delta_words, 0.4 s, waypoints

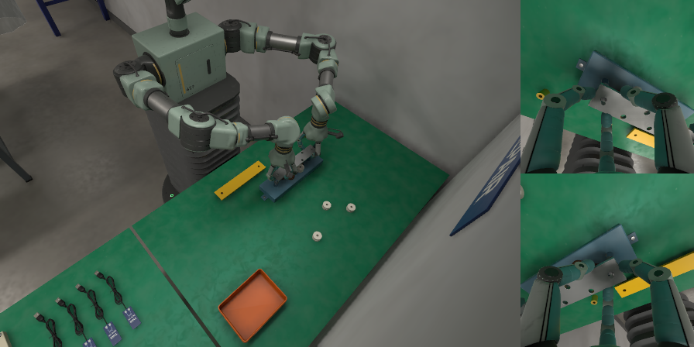R 111 885 639, -1 100 0, -96 -1 29, 42, tips 0 -30 146, 24 14 146, -25 16 146. L 247 886 768, 0 100 0, 22 0 -97, 42, tips 0 31 146, 24 -14 146, -25 -16 146. Base. Camera 1787, 4 81 59, 100 -4 0

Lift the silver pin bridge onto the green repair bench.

R right 1 up 47 away 21 tipaway 0 close 15t500513495i485491493m514485493 L up 47 away 19 close 15t500486495i485508494m514516493 B500500500
